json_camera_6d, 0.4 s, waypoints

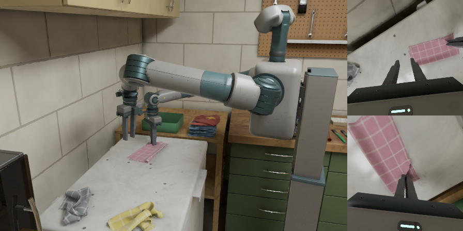R -115 157 1646, 1 96 28, -51 -23 83, 5. L -218 102 1401, -7 94 33, 56 -23 80, 39. Base. Camera 665, 1 -95 -30
{"right": {"position": [-0.115, 0.157, 1.646], "rotation": [-0.859, 0.153, -0.488, -0.511, -0.234, 0.827], "gripper": 0.005}, "left": {"position": [-0.218, 0.102, 1.401], "rotation": [-0.827, -0.241, 0.507, 0.557, -0.232, 0.798], "gripper": 0.039}, "base": [0.000, 0.000, 0.000]}

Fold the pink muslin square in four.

{"right": {"position": [-0.113, 0.158, 1.641], "rotation": [-0.859, 0.154, -0.488, -0.512, -0.233, 0.827], "gripper": 0.000}, "left": {"position": [-0.218, 0.102, 1.401], "rotation": [-0.827, -0.241, 0.507, 0.557, -0.231, 0.798], "gripper": 0.039}, "base": [0.000, 0.000, 0.000]}
